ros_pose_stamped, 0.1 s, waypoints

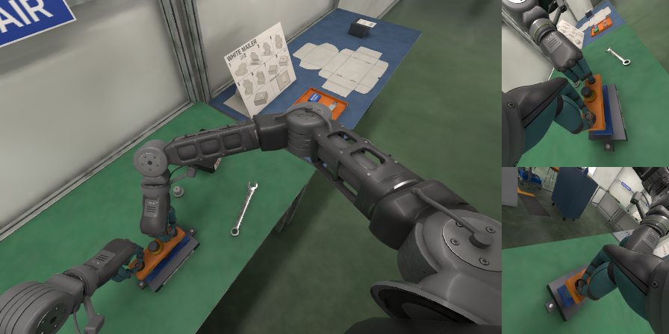R 485 -55 120, 0 1 -100, -51 86 1, 4, tips 16 33 124, 16 60 125, 7 45 63, -10 43 56. L 485 55 120, 1 1 -100, -40 92 0, 4, tips 14 -33 124, 16 -59 125, 7 -45 63, -10 -42 56. Base. Camera 204 -55 701, 35 -43 -83, -78 -63 0
right_pose: {position: {x: 0.4851, y: -0.0548, z: 0.1202}, orientation: {x: -0.263, y: 0.965, z: 0.004, w: 0.001}}
right_gripper: {position: 0.0039}
right_thumb: {thumb_x: 0.0160, thumb_y: 0.0333, thumb_z: 0.1243}
right_index: {index_x: 0.0163, index_y: 0.0599, index_z: 0.1247}
right_middle: {middle_x: 0.0069, middle_y: 0.0445, middle_z: 0.0628}
right_ring: {ring_x: -0.0100, ring_y: 0.0428, ring_z: 0.0559}
left_pose: {position: {x: 0.4854, y: 0.0545, z: 0.1204}, orientation: {x: -0.204, y: 0.979, z: 0.003, w: 0.005}}
left_gripper: {position: 0.0042}
left_thumb: {thumb_x: 0.0139, thumb_y: -0.0328, thumb_z: 0.1242}
left_index: {index_x: 0.0157, index_y: -0.0593, index_z: 0.1250}
left_middle: {middle_x: 0.0069, middle_y: -0.0448, middle_z: 0.0628}
left_ring: {ring_x: -0.0099, ring_y: -0.0424, ring_z: 0.0560}
base: {forward: 0.0000, left: 0.0000, turn_left: 0.000}

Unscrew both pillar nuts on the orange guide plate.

right_pose: {position: {x: 0.4848, y: -0.0535, z: 0.1197}, orientation: {x: -0.420, y: 0.907, z: 0.005, w: 0.000}}
right_gripper: {position: 0.0000}
right_thumb: {thumb_x: 0.0171, thumb_y: 0.0501, thumb_z: 0.1182}
right_index: {index_x: 0.0184, index_y: 0.0454, index_z: 0.1193}
right_middle: {middle_x: 0.0069, middle_y: 0.0455, middle_z: 0.0626}
right_ring: {ring_x: -0.0100, ring_y: 0.0432, ring_z: 0.0560}
left_pose: {position: {x: 0.4851, y: 0.0539, z: 0.1191}, orientation: {x: -0.366, y: 0.930, z: 0.003, w: 0.002}}
left_gripper: {position: 0.0000}
left_thumb: {thumb_x: 0.0166, thumb_y: -0.0501, thumb_z: 0.1182}
left_index: {index_x: 0.0178, index_y: -0.0449, index_z: 0.1198}
left_middle: {middle_x: 0.0069, middle_y: -0.0453, middle_z: 0.0627}
left_ring: {ring_x: -0.0099, ring_y: -0.0428, ring_z: 0.0556}
base: {forward: 0.0000, left: 0.0005, turn_left: 0.000}
